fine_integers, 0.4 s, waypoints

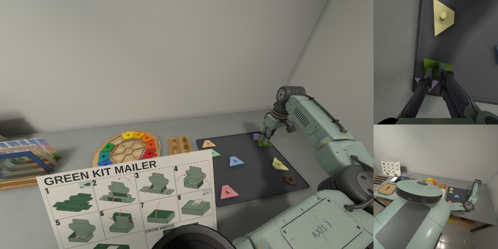R 753 -331 864, 0 0 -100, -46 89 0, 10. Base. Camera 241 10 1349, 76 10 -64, 12 -99 0
75305,-33075,86399,7421,-30520,34,1033,0,0,0

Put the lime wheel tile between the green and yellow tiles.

74841,-27682,89088,2785,-31301,19,0,-11,11,1
